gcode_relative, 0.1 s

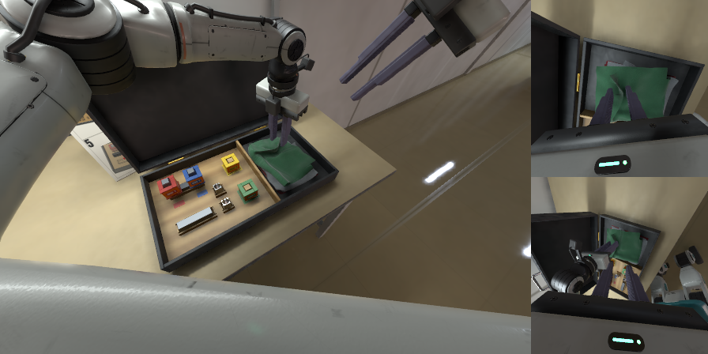R 499 -128 1091, 10 51 -85, -72 -55 -42, 30. L 569 8 881, 7 -1 -100, -55 -84 -3, 29. Base. Head 6 54. Camera 142 7 1266, 58 6 -81, 10 -100 0

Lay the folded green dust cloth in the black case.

T2 G91 G1 X-2.9 Y0.9 Z-2.6 A-0.1 B0.0 C-1.1 S29.5
